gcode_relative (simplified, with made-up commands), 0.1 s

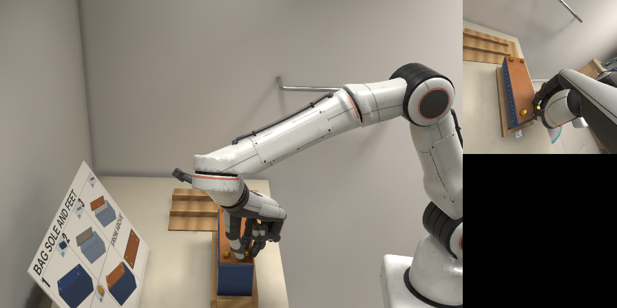R 525 94 140, 1 0 -100, -53 -85 0, 8, tips 20 52 176, 35 79 177, 8 83 177, -13 57 85, -30 57 77. Base. Camera 432 1058 862, 12 -89 -45, -99 -16 4

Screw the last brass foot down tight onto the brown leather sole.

G91 G1 X-0.1 Y0.0 Z0.3 A-0.1 B0.3 C12.7 S10.7
M100 (thumb) -0.2 -1.2 0.2
M100 (middle) 0.1 1.2 0.1
